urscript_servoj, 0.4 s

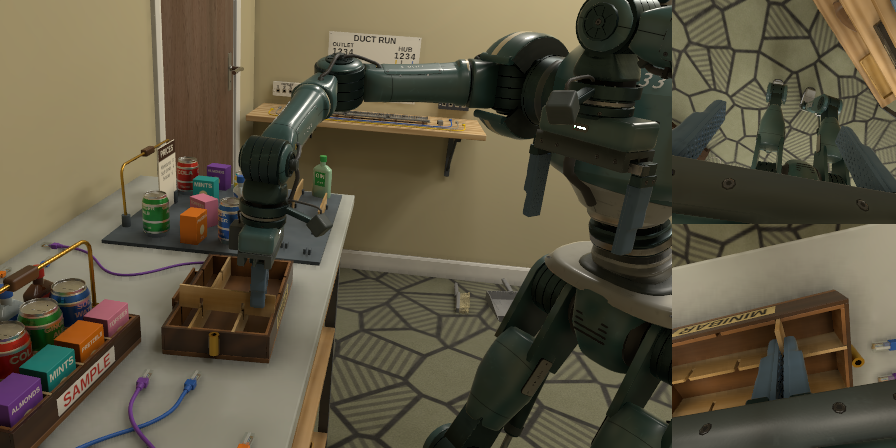R joints 88 31 -103 76 -91 75 -100, 550 -186 887, 3 -2 -100, 56 83 0, 3. L joints 107 46 -84 127 -69 97 -96, 321 145 1092, 0 0 -100, 0 -100 0, 110. Torso joints 409. Base. Camera 868 539 1304, -49 -80 -35, -86 50 6
servoj([1.5303, 0.5472, -1.7983, 1.3347, -1.5847, 1.3125, -1.7504]) # right
rq_move(248) # right
servoj([1.8700, 0.8020, -1.4577, 2.2222, -1.2027, 1.6986, -1.6839]) # left
rq_move(0) # left
set_torso([0.409])
set_base([0.000, 0.000, 0.0000])

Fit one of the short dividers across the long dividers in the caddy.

servoj([1.4957, 0.5304, -1.7969, 1.2840, -1.5726, 1.2990, -1.7860]) # right
rq_move(255) # right
